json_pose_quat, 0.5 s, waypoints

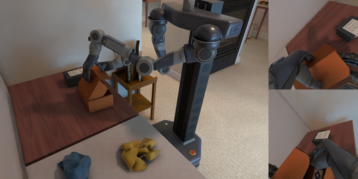R 525 -258 132, 87 38 -32, 36 -93 -11, 3, tips 15 36 125, 21 54 126, 4 53 126, -12 46 121, -28 49 109. L 543 -154 182, -33 0 -94, -94 -2 33, 88, tips 15 5 124, 21 -99 126, 4 -98 125, -12 -99 121, -28 -99 105. Base. Camera 786 837 748, -38 -74 -56, -89 46 0
{"right": {"position": [0.525, -0.258, 0.132], "rotation": [0.151, -0.804, -0.120, -0.562], "gripper": 0.003, "thumb": [0.015, 0.036, 0.125], "index": [0.021, 0.054, 0.126], "middle": [0.004, 0.053, 0.126], "ring": [-0.012, 0.046, 0.121], "little": [-0.028, 0.049, 0.109]}, "left": {"position": [0.543, -0.154, 0.182], "rotation": [0.119, 0.703, -0.691, -0.121], "gripper": 0.088, "thumb": [0.015, 0.005, 0.124], "index": [0.021, -0.099, 0.126], "middle": [0.004, -0.098, 0.125], "ring": [-0.012, -0.099, 0.121], "little": [-0.028, -0.099, 0.105]}, "base": [0.000, 0.000, 0.000]}

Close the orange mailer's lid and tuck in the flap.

{"right": {"position": [0.495, -0.264, 0.135], "rotation": [0.152, -0.804, -0.120, -0.561], "gripper": 0.041, "thumb": [0.015, 0.018, 0.125], "index": [0.021, 0.074, 0.125], "middle": [0.004, 0.076, 0.125], "ring": [-0.012, 0.074, 0.122], "little": [-0.028, 0.077, 0.109]}, "left": {"position": [0.542, -0.154, 0.181], "rotation": [0.119, 0.703, -0.690, -0.121], "index": [0.021, -0.098, 0.125], "little": [-0.028, -0.098, 0.106]}}
